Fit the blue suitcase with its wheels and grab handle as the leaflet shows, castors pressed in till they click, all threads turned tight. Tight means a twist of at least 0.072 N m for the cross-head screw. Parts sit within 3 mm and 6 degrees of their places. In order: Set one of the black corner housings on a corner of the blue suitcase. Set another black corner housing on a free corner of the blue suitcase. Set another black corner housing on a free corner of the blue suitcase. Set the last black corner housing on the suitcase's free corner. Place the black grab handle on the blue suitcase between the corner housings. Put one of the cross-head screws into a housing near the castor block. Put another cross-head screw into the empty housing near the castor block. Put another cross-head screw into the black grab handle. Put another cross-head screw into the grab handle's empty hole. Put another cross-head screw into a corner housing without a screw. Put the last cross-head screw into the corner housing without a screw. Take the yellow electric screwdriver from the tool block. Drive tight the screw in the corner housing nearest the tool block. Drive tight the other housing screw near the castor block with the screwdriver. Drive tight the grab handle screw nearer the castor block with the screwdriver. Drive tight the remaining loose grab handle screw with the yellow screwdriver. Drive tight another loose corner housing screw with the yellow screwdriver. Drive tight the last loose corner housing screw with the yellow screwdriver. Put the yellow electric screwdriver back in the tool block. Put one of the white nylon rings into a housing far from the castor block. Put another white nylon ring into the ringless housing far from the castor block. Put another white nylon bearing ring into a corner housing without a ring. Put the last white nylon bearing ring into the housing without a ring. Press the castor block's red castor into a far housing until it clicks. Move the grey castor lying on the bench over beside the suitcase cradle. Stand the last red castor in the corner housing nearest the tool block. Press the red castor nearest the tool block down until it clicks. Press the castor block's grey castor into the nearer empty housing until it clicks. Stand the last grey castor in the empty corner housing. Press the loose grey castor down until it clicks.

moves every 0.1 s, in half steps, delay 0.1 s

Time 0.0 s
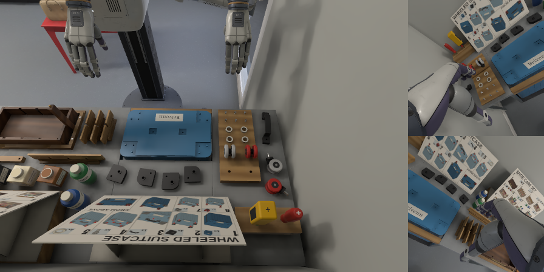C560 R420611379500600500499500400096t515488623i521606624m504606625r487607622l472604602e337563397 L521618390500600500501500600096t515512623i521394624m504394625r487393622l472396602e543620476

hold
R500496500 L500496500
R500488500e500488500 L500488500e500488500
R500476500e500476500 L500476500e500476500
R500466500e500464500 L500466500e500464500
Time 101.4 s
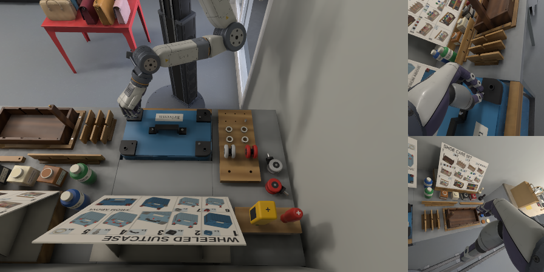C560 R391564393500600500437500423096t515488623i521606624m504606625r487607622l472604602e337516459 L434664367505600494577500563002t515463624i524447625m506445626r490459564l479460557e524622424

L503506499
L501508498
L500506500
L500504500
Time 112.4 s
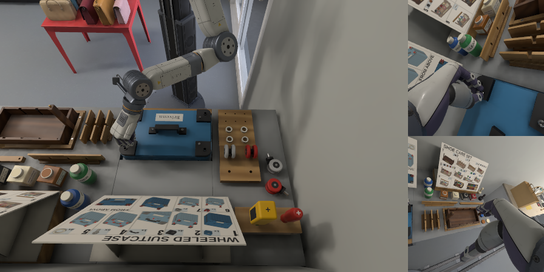C560 R391564393500600500437500423096t515488623i521606624m504606625r487607622l472604602e337516459 L434665338507600494565500576001t516462624i524447626m506445626r490459564l478460557e514621407

hold
L499502502
hold
hold
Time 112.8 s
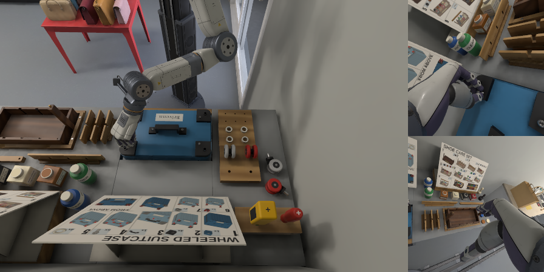C560 R391564393500600500437500423096t515488623i521606624m504606625r487607622l472604602e337516459 L434666338507600494565500576001t516462624i524447626m506445626r490459564l478460557e514621407

hold
L500502500t500499500m500501500
L500504500t500501500m500501500
Lt500502500i500498500m500498500
Lt500504500i500495500m500496500
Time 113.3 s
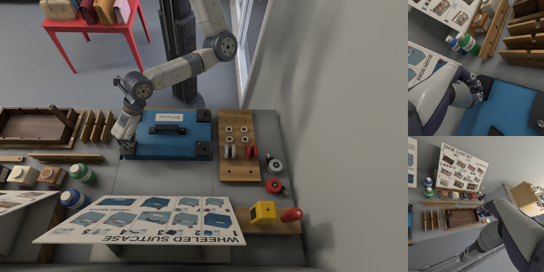C560 R391564393500600500437500423096t515488623i521606624m504606625r487607622l472604602e337516459 L434666338507600494565500576002t516463625i524447626m506444626r490459564l478460557e514621407

Lt500506500i500492500m500494500r500500501l500500501
Lt500504500m500495500
Lm500498500r500500502
Ll501500501
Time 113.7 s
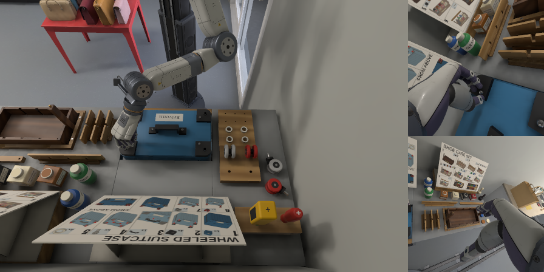C560 R391564393500600500437500423096t515488623i521606624m504606625r487607622l472604602e337516459 L434666338507600494565500576014t516468625i524439626m506439626r490459565l478460558e514621407

L500496500
L500488500t499500500
L510480492l500501501
L534474478
L550476468
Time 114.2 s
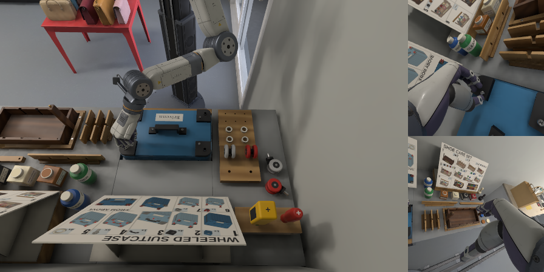C560 R391564393500600500437500423096t515488623i521606624m504606625r487607622l472604602e337516459 L435664337506600494565500576014t515468625i524439626m506439626r490459566l479461559e515621407

L553484467
L538492476
L518498489
hold
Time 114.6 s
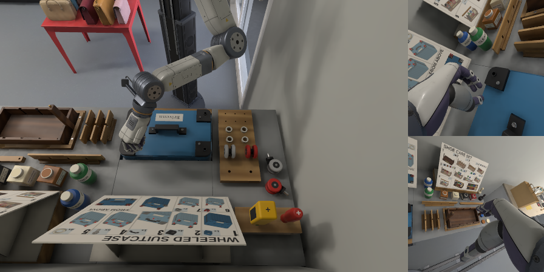C560 R391564393500600500437500423096t515488623i521606624m504606625r487607622l472604602e337516459 L444660331506600494565500576014t515468625i524439626m506439626r490459566l478461560e521616404

hold
hold
Lm500500499
Lt500504501i500494501m500497500r500501501
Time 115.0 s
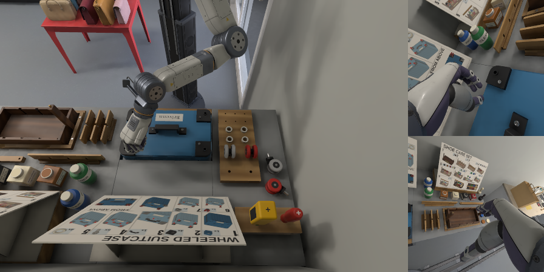C560 R391564393500600500437500423096t515488623i521606624m504606625r487607622l472604602e337516459 L445660331507600494565500576014t515468625i524439626m506439626r490459566l478461560e522616404

Lt500517502i500479503m500486502r500503512l501501504
Lt500533501i499466501m499470503r498491538l501500525
Lt500538498i498466498m498466501r496456554l497476546
Lt500530497i497475496m498469498r497438544l492442540
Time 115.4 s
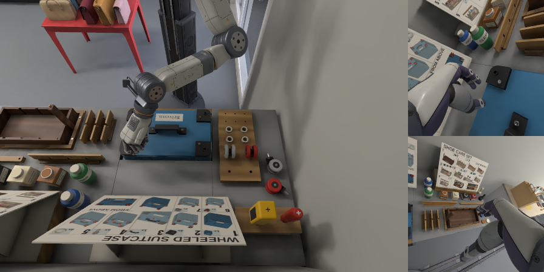C560 R391564393500600500437500423096t515488623i521606624m504606625r487607622l472604602e337516459 L445660331507600494565500576045t515483627i524419629m506426628r490462580l479463566e522616404

Lm499481497r498447519l492436518
Lr501472502l495459499
Lr501486497l500484495
L503496499t500495501i500507501m500505499r501500498l501503502
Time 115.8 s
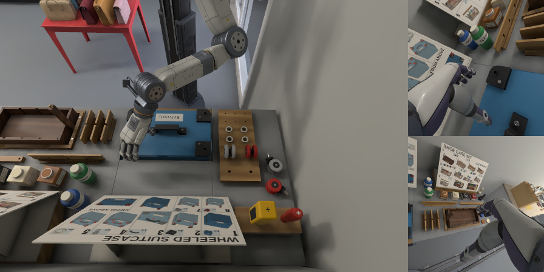C560 R391564393500600500437500423096t515488623i521606624m504606625r487607622l472604602e337516459 L445660331507600494565500576096t515512623i521395624m504395626r487401623l471402605e522616404

L521478488499500493500t500490502i500508501m500512500r500508499l501504502
L543456474499500484500i500507501l500503502
L560436460497500479500t500493500i500505500m500505500r500505500l500502501
L569426455496500476500t500496500i500504500m500503500r500502500
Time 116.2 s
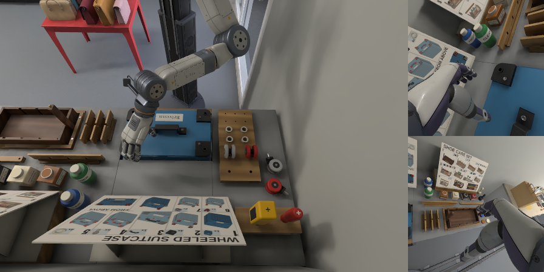C560 R391564393500600500437500423096t515488623i521606624m504606625r487607622l472604602e337516459 L448657329510599494565498576089t515506624i521402625m504402625r487403622l472404607e524613402

L573420452496502474500t500499500i500501500m499500500
L575418451496502472500t500491501i500504501m500504500
L575420451496500472500t500499500i500501500m500501500
L575422453497500474500t500490501i500506501m500503500
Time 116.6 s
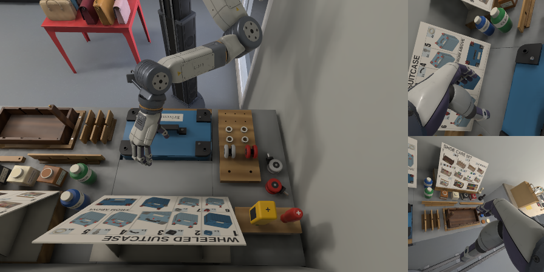C560 R391564393500600500437500423096t515488623i521606624m504606625r487607622l472604602e337516459 L465640319529595490564488576079t515500625i521406626m504406625r487406622l472405607e530601393

L575422453496500474500t501483500i500509500m500504500
L577420452495500473500t500503499i500498499m500499500
L577428452495500473500
L581434449495500473500i500493499
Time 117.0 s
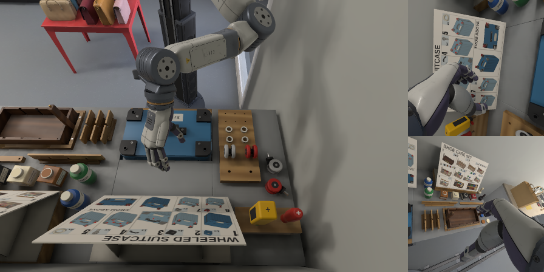C560 R391564393500600500437500423096t515488623i521606624m504606625r487607622l472604602e337516459 L481623309546588487561478576060t515487625i521414626m504410625r487406622l472405607e534588386

L588448444496500472500
L591464441496500472500
L597482439495500473500
L600494436495500473500
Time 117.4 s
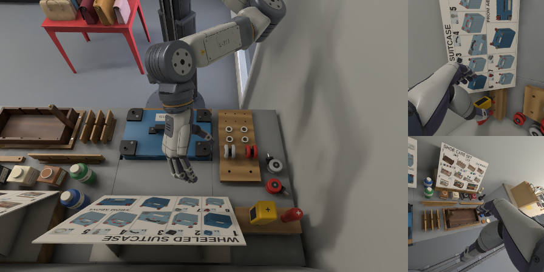C560 R391564393500600500437500423096t515488623i521606624m504606625r487607622l472604602e337516459 L497613299561578485557471577078t515499624i521407625m504407625r487406622l472405607e537578383

L601502439495500473500
L602504437495502473500
L600504436495502473500
L600508436493502472500
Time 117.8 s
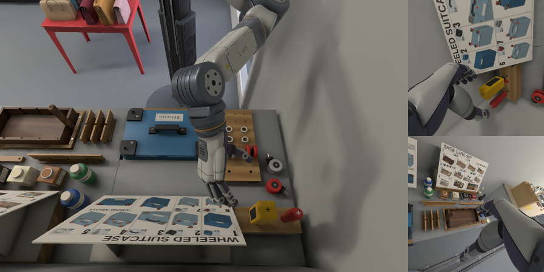C560 R391564393500600500437500423096t515488623i521606624m504606625r487607622l472604602e337516459 L521611284576563482550462578078t515499624i521407625m504407625r487406622l472405607e536575381

L594526440493502472500
L584546446494502471500
L560562460495502473500
L533564476494502480500
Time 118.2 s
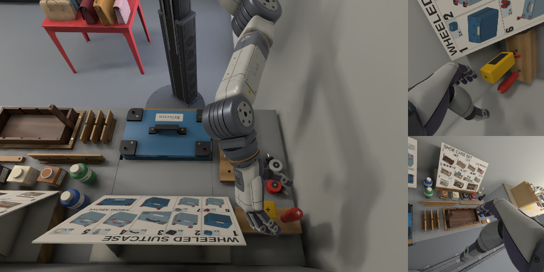C560 R391564393500600500437500423096t515488623i521606624m504606625r487607622l472604602e337516459 L539613273585549480543457579078t515499624i521407625m504407625r487406622l472405607e531578378

L511544490497502488500
L501518498
L499504502498500499500
L499502502
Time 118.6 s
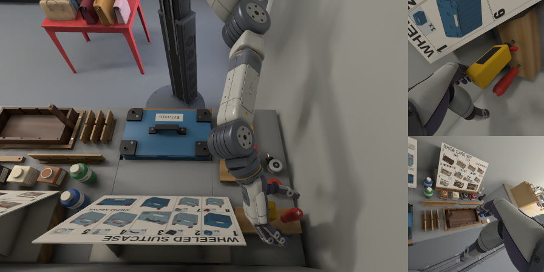C560 R391564393500600500437500423096t515488623i521606624m504606625r487607622l472604602e337516459 L546623268590537479538454580078t515499624i521407625m504407625r487406622l472405607e526582376

hold
L497508497
L496522494499504502500
L495542496
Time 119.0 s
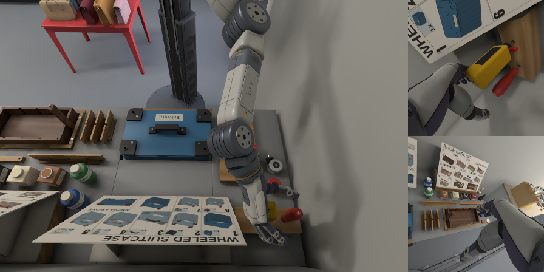C560 R391564393500600500437500423096t515488623i521606624m504606625r487607622l472604602e337516459 L546623268590537478538454580078t515499624i521407625m504407625r487406622l472405607e526582376

L498560499
L500568500
L500564500
L500554500
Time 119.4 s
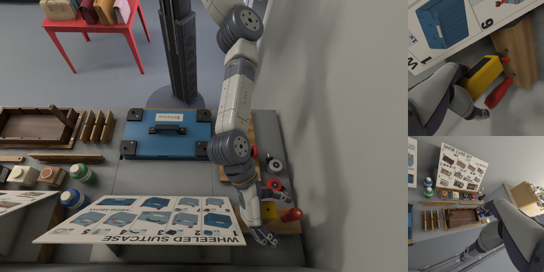C560 R391564393500600500437500423096t515488623i521606624m504606625r487607622l472604602e337516459 L545634268590538477539455580078t515499624i521407625m504407625r487406622l472405607e522587376

L498544499
L502534501
L505528503
L508516502
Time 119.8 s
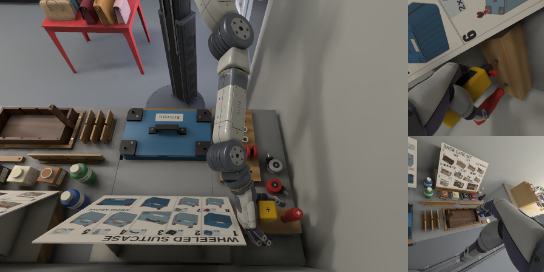C560 R391564393500600500437500423096t515488623i521606624m504606625r487607622l472604602e337516459 L545644268590537477540455580078t515499624i521407625m504407625r487406622l472405607e517590375

L503508499
hold
L500500500
hold
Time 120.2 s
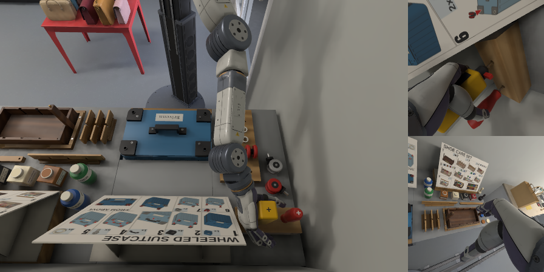C560 R391564393500600500437500423096t515488623i521606624m504606625r487607622l472604602e337516459 L546646268590537477540455580078t515499624i521407625m504407625r487406622l472405607e516591375

Lt502491500i500508500m500508500r500507500l500506502
Lt504476500i501519500m500516500r500519500l496507503
Lt503469502i503509503m498510504r497514502l497519505
Lt503469499i502520498m500519496r499519497l498519504
Lt503469496i501520497m501519495r500519496l499519503
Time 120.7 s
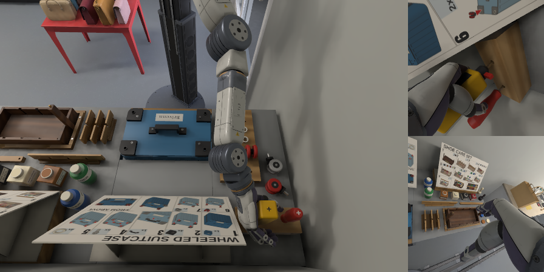C560 R391564393500600500437500423096t515488623i521606624m504606625r487607622l472604602e337516459 L546646268590537477540455580048t518482625i522419626m504419626r487421622l469413610e516591375

Lt504462491i501520498m502519495r502519495l503518500
Lt503462490m501517492r502517493l505517499
Lt502462489m500517491r502516492l507516498
Lt502462488m500516490r502516491l507516496
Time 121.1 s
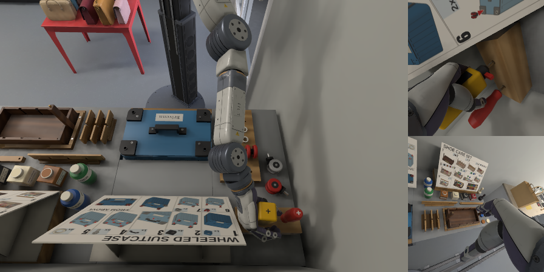C560 R391564393500600500437500423096t515488623i521606624m504606625r487607622l472604602e337516459 L546646268590538477540456580030t517475626i524422625m505438622r487440618l470435613e516591375

Lt501462488m500514489r502514490l506515494
Lt501463487m501513487r502513489l505512495
hold
Lt503463488m500511487r501511487l504507495
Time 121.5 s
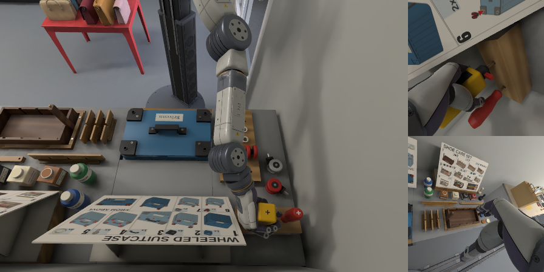C560 R391564393500600500437500423096t515488623i521606624m504606625r487607622l472604602e337516459 L546646268589538477540456580020t515473626i525419625m505457609r490461605l478457607e516591375

Lt503462486m500511487r501510486l503505496
Lt503461485r501509486l503504496
Lr501508486l503502497
Lr501508486l502502498
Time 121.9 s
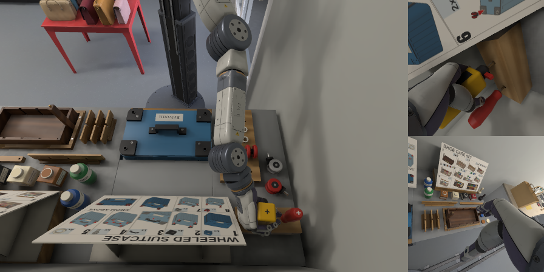C560 R391564393500600500437500423096t515488623i521606624m504606625r487607622l472604602e337516459 L546646268589538477540456581018t516472625i525419625m505459604r491469594l480463603e516591375

L501482503t502462484r501507486
L503454503
L502430501
L504424502
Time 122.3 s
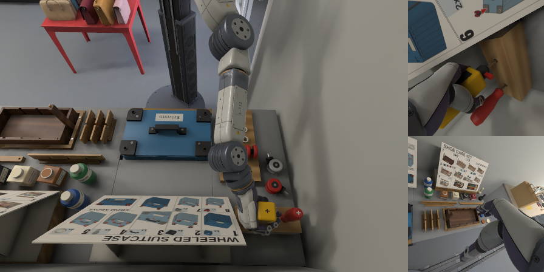C560 R391564393500600500437500423096t515488623i521606624m504606625r487607622l472604602e337516459 L546643268590538477540455580015t516469623i526419625m505460603r491469591l480464602e519590376

L502420501
L501424503
L484448526
L463480560500502500500
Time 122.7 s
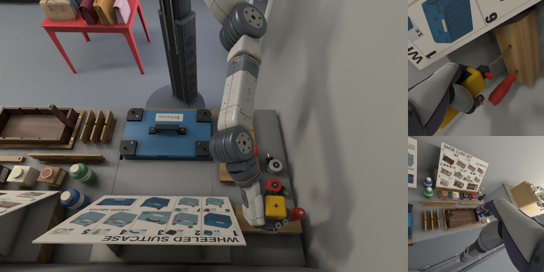C560 R391564393500600500437500423096t515488623i521606624m504606625r487607622l472604602e337516459 L547627268590537477539455580013t517468622i526419625m505460603r491469591l480464602e526584377

L446502588
L441504600500502500500
L437506603502502501500
L439506599502502501500
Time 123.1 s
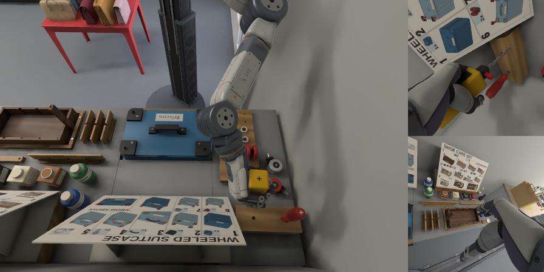C560 R391564393500600500437500423096t515488623i521606624m504606625r487607622l472604602e337516459 L537625283590537475541455579014t516469623i526420625m505460603r491469591l480465602e539577385

L437508599502502501500e527436508
L438508601e519434502
L439506599501502503500e512458503
L438506601e512504517
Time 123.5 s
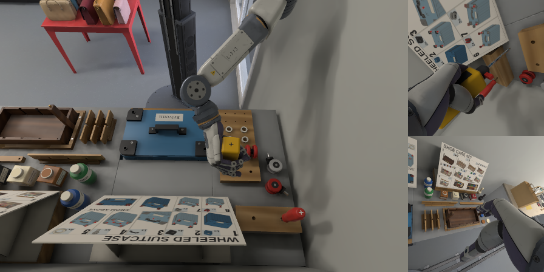C560 R391564393500600500437500423096t515488623i521606624m504606625r487607622l472604602e337516459 L526627301589536473542454578013t516468623i526420625m505460603r491469591l480465602e546564388

L440506602e510528520
L441508598500500500500e506534516
L451516583500502500500e499540513
L460526563
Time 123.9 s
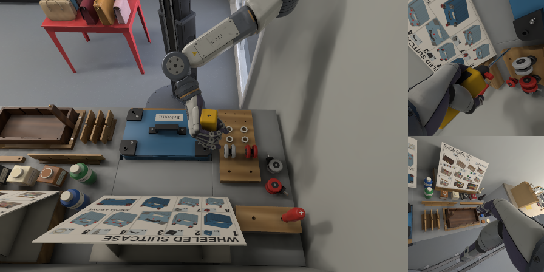C560 R391564393500600500437500423096t515488623i521606624m504606625r487607622l472604602e337516459 L512628324588537471544454577013t516468623i526420625m505460603r491469591l480465602e547567390

L475528539
L490522517
L499512502
hold
